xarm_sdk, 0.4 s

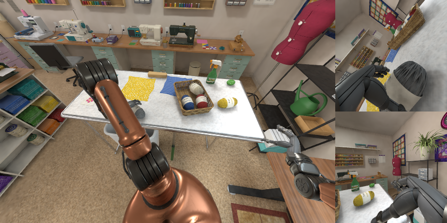R 549 -32 221, 24 84 -49, 95 -8 32, 81, tips 13 -10 103, 18 89 104, 3 90 105, -11 90 102. L 148 611 62, 27 18 -95, -92 -24 -31, 81, tips 12 20 98, 17 -95 100, 3 -97 102, -11 -97 98. Camera 26 61 683, 37 50 -78, 80 -60 0
right.set_servo_cartesian([548.9, -32.3, 221.5, 147.4, -54.1, 112.3])
right.set_gripper_position(850)
right.move_thumb(12.5, -10.3, 103.3)
right.move_index(17.8, 89.0, 104.3)
right.move_middle(3.3, 89.6, 105.3)
right.move_ring(-10.6, 89.9, 102.2)
left.set_servo_cartesian([147.9, 611.3, 62.0, -162.1, 5.5, -73.3])
left.set_gripper_position(850)
left.move_thumb(12.4, 20.4, 97.6)
left.move_index(17.5, -95.4, 100.3)
left.move_middle(3.3, -96.8, 101.6)
left.move_ring(-10.6, -97.2, 98.3)

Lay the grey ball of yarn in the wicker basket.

right.set_servo_cartesian([548.9, -32.5, 221.5, 147.4, -54.1, 112.3])
left.set_servo_cartesian([154.9, 615.7, 39.1, -162.0, 5.7, -73.3])
left.set_gripper_position(835)
left.move_thumb(12.4, 10.5, 103.1)
left.move_index(17.4, -78.0, 105.3)
left.move_middle(3.3, -80.6, 105.6)
left.move_ring(-10.5, -82.0, 102.4)
